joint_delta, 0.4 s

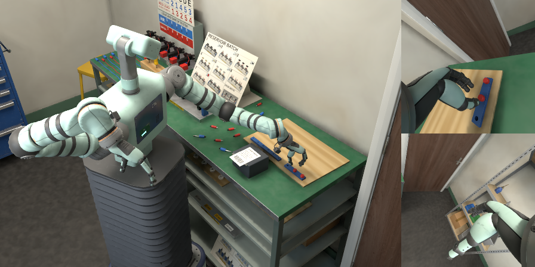R joints 45 126 -11 98 150 -95 42, 356 -433 504, 0 0 -100, 100 0 0, 81, tips 13 -10 103, 18 89 104, 3 90 105. L joints 41 32 -21 81 44 -98 81, 599 292 62, 0 0 -100, -89 -46 0, 24, tips 12 -21 105, 20 -57 105, 6 -58 106. Torso joints 310. Base. Camera 937 -1089 1284, -40 69 -60, 88 47 -4

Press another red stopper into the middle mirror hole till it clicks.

L488493482478468544494501t500500500m500500500 B500500500
